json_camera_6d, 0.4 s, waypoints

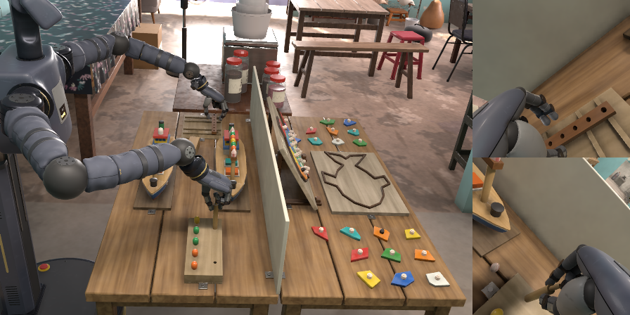R -58 140 1406, -6 88 48, 95 -9 29, 2, tips 15 34 125, 16 59 125, 7 44 74, -10 40 66, -22 39 59. L -93 -176 2094, -6 87 48, -100 -3 -6, 38, tips 15 -20 124, 23 -73 126, 6 -73 126, -10 -40 66, -21 -39 59. Camera 914, 6 -87 -48
{"right": {"position": [-0.058, 0.140, 1.406], "rotation": [-0.294, -0.474, 0.830, 0.954, -0.093, 0.286], "gripper": 0.002, "thumb": [0.015, 0.034, 0.125], "index": [0.016, 0.059, 0.125], "middle": [0.007, 0.044, 0.074], "ring": [-0.010, 0.040, 0.066], "little": [-0.022, 0.039, 0.059]}, "left": {"position": [-0.093, -0.176, 2.094], "rotation": [0.038, 0.485, -0.873, -0.998, -0.033, -0.062], "gripper": 0.038, "thumb": [0.015, -0.020, 0.124], "index": [0.023, -0.073, 0.126], "middle": [0.006, -0.073, 0.126], "ring": [-0.010, -0.040, 0.066], "little": [-0.021, -0.039, 0.059]}}

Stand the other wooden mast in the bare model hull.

{"right": {"position": [-0.058, 0.135, 1.403], "rotation": [-0.294, -0.474, 0.830, 0.954, -0.093, 0.285], "gripper": 0.000, "thumb": [0.017, 0.054, 0.117], "index": [0.019, 0.040, 0.117], "middle": [0.007, 0.044, 0.069], "ring": [-0.010, 0.040, 0.061], "little": [-0.020, 0.040, 0.054]}, "left": {"position": [-0.093, -0.176, 2.094], "rotation": [0.038, 0.485, -0.873, -0.998, -0.034, -0.062], "gripper": 0.038, "thumb": [0.015, -0.020, 0.124], "index": [0.024, -0.073, 0.126], "middle": [0.006, -0.073, 0.126], "ring": [-0.010, -0.040, 0.066], "little": [-0.021, -0.039, 0.059]}}
